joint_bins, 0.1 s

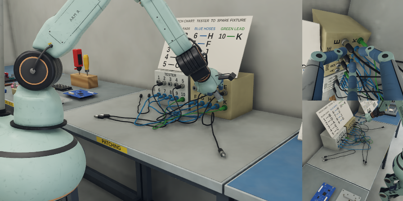R joints 42 30 113 -76 -45 -122, 522 -268 123, 80 15 -58, -60 21 -77, 32, tips 0 -22 147, 19 11 146, -24 14 148. Torso joints 272. Base. Camera -468 -923 415, 68 69 -26, 70 -71 -4

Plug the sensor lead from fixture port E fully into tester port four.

127 116 138 134 148 141 50 128 128 128 128 128 128 129 127 127 128 128 128 128
